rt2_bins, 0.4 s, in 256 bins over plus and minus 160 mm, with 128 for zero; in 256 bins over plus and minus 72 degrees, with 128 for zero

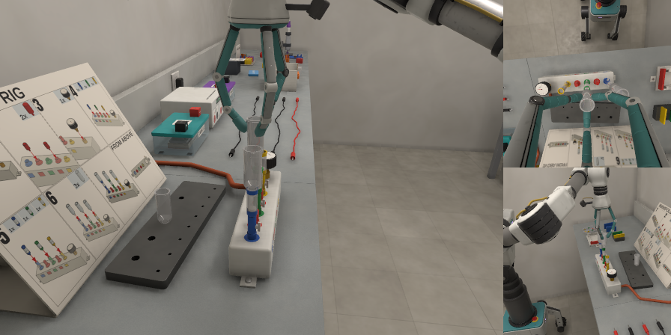R 586 -146 212, 1 0 -100, 51 86 0, 20, tips 0 -16 198, 14 8 199, -15 8 199. Camera 486 400 393, 17 -89 -41, -98 -19 1

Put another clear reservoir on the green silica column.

0 127 128 127 128 128 128 247 128 128 128 128 128 128 128 128 128
